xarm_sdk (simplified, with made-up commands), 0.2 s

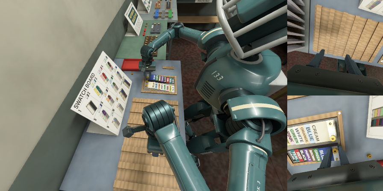R 421 -234 853, 1 0 -100, 100 6 1, 23. L 329 290 1031, -1 0 -100, -1 -100 0, 66. Base. Camera 331 442 1515, 12 -60 -79, -99 -12 -5
right.set_servo_cartesian([421.2, -234.4, 853.3, 179.7, 0.1, 93.6])
right.set_gripper_position(179)
left.set_servo_cartesian([328.9, 289.6, 1031.0, 179.9, 0.4, -0.6])
left.set_gripper_position(511)
base.move(0.0, 0.0, 0.0)

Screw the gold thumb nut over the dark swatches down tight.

right.set_servo_cartesian([421.0, -235.4, 853.3, 179.7, 0.1, 122.1])
left.set_servo_cartesian([329.0, 289.7, 1031.1, 180.0, 0.4, -0.6])
base.move(0.0, -0.1, 0.0)
